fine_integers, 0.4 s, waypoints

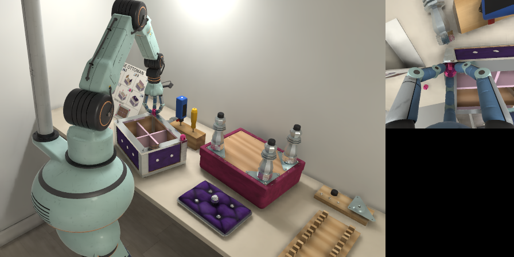R 482 229 150, 0 0 -100, -75 -66 0, 21, tips 0 -18 146, 17 10 147, -16 10 146. Base. Camera -496 -825 903, 67 54 -51, 66 -75 6
48227,22879,14977,28592,-12949,78,2126,0,-1774,14591,1670,981,14667,-1613,960,14609,0,0,0

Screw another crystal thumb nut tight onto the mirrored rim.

48166,22847,15118,31297,-2196,67,3409,0,-2501,14607,2244,1289,14609,-2100,1202,14632,-1,5,0
